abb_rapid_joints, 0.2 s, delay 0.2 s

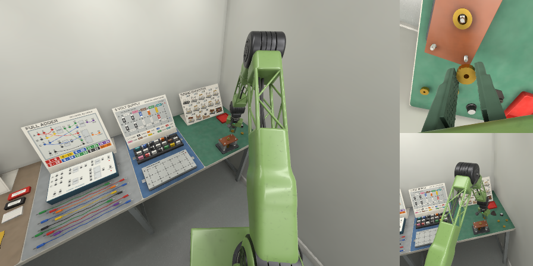R joints 5 52 104 -4 20 -156, 875 -82 118, 7 -3 -100, 43 90 0, 24. Torso joints 816. Base. Head -1 44. Camera 22 193 920, 73 -1 -69, -2 -100 0
MoveAbsJ [5.4,52.1,104.0,-4.1,19.8,-156.2], vmax, fine, tool0;
g_MoveTo 24.4;
Set_torso [815.7];
Set_base [0.0,0.0,0.0];
Set_head [-1.2,43.5];

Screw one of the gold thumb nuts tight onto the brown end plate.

MoveAbsJ [5.6,53.1,102.1,-1.5,23.5,-158.9], vmax, fine, tool0;
g_MoveTo 18.4;
Set_base [0.0,-0.1,0.0];
Set_head [-1.3,43.6];
